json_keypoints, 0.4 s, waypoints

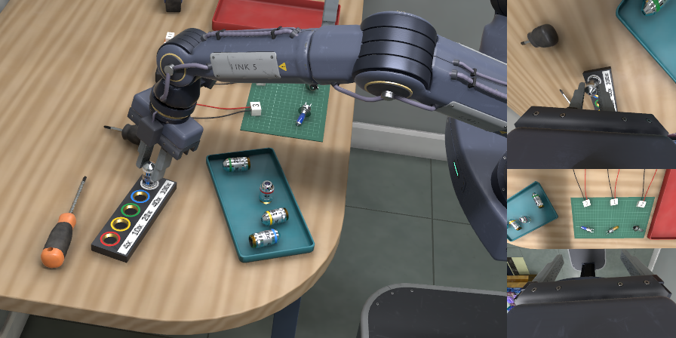R 423 -88 226, 0 0 -100, 0 -100 0, 110. L 685 152 53, 25 -1 -97, -78 59 -20, 24. Camera 519 1147 944, 0 -75 -66, -100 -6 7
{"right": {"points": [423.0, -88.2, 346.3, 422.9, -23.3, 226.3, 422.8, -153.3, 226.4]}, "left": {"points": [655.4, 153.7, 169.2, 667.9, 165.5, 48.4, 702.2, 139.3, 57.4]}}

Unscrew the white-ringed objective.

{"right": {"points": [423.1, -88.3, 346.2, 423.0, -23.4, 226.2, 422.9, -153.4, 226.2]}, "left": {"points": [655.2, 155.4, 168.0, 668.3, 147.3, 47.5, 704.2, 157.9, 56.9]}}
